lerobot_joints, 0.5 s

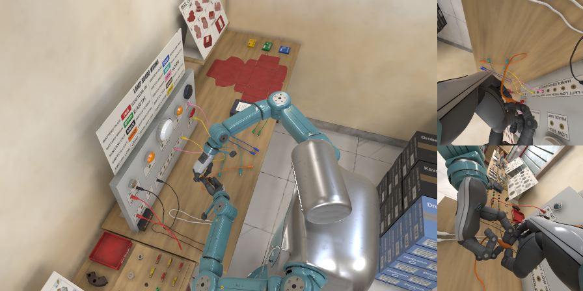R joints 97 52 -99 103 97 -45 -12, 495 -168 199, 0 1 -100, 51 86 1, 0, tips 17 35 106, 20 56 108, 6 45 63. L joints 61 10 -84 100 7 -38 -78, 487 -169 209, 86 -50 11, 29 65 70, 0, tips 18 -35 106, 18 -57 108, 7 -44 68. Torso joints 354. Base. Camera 191 532 1329, 20 -61 -77, -95 -32 0
{"right_j1.pos": 96.7, "right_j2.pos": 52.5, "right_j3.pos": -99.2, "right_j4.pos": 103.3, "right_j5.pos": 96.8, "right_j6.pos": -45.2, "right_j7.pos": -12.4, "right_grip.pos": 0, "right_thumb_x.pos": 17.0, "right_thumb_y.pos": 35.0, "right_thumb_z.pos": 106.0, "right_index_x.pos": 19.7, "right_index_y.pos": 56.1, "right_index_z.pos": 107.6, "right_middle_x.pos": 6.3, "right_middle_y.pos": 44.7, "right_middle_z.pos": 62.7, "left_j1.pos": 61.0, "left_j2.pos": 9.9, "left_j3.pos": -84.3, "left_j4.pos": 99.8, "left_j5.pos": 7.4, "left_j6.pos": -38.0, "left_j7.pos": -78.4, "left_grip.pos": 0, "left_thumb_x.pos": 17.5, "left_thumb_y.pos": -35.4, "left_thumb_z.pos": 105.8, "left_index_x.pos": 18.5, "left_index_y.pos": -57.1, "left_index_z.pos": 107.7, "left_middle_x.pos": 6.7, "left_middle_y.pos": -43.8, "left_middle_z.pos": 67.6, "t1.pos": 353.5, "forward.pos": 0.0, "left.pos": 0.0, "turn_left.pos": 0.0}

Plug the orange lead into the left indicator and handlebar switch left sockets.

{"right_j1.pos": 96.7, "right_j2.pos": 52.5, "right_j3.pos": -99.2, "right_j4.pos": 103.3, "right_j5.pos": 96.8, "right_j6.pos": -45.2, "right_j7.pos": -12.4, "right_grip.pos": 5, "right_thumb_x.pos": 16.4, "right_thumb_y.pos": 31.1, "right_thumb_z.pos": 106.8, "right_index_x.pos": 19.0, "right_index_y.pos": 59.3, "right_index_z.pos": 107.8, "right_middle_x.pos": 6.3, "right_middle_y.pos": 44.7, "right_middle_z.pos": 62.6, "left_j1.pos": 61.1, "left_j2.pos": 10.0, "left_j3.pos": -84.3, "left_j4.pos": 99.7, "left_j5.pos": 7.5, "left_j6.pos": -37.8, "left_j7.pos": -78.4, "left_grip.pos": 0, "left_thumb_x.pos": 18.5, "left_thumb_y.pos": -42.9, "left_thumb_z.pos": 101.8, "left_index_x.pos": 20.5, "left_index_y.pos": -47.5, "left_index_z.pos": 102.7, "left_middle_x.pos": 6.7, "left_middle_y.pos": -44.4, "left_middle_z.pos": 62.7, "t1.pos": 353.5, "forward.pos": 0.0, "left.pos": 0.1, "turn_left.pos": 0.0}
